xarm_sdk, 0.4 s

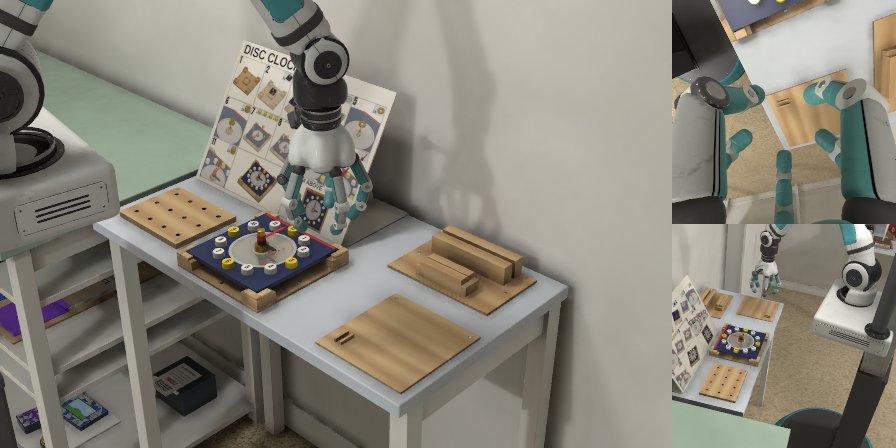R 477 -126 198, 0 0 -100, 43 -90 0, 70, tips 0 -43 147, 41 -13 147, 25 34 147, -25 35 147, -41 -14 147. Base. Camera -260 -1207 923, 50 71 -49, 81 -58 -1
arm.set_servo_cartesian([477.2, -125.9, 198.4, 179.9, 0.0, 25.7])
arm.set_gripper_position(375)
arm.move_thumb(0.0, -42.7, 146.6)
arm.move_index(41.1, -13.2, 146.9)
arm.move_middle(25.3, 34.4, 146.8)
arm.move_ring(-25.4, 35.2, 146.9)
arm.move_little(-41.2, -13.6, 146.6)
base.move(0.0, 0.0, 0.0)

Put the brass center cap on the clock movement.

finish()
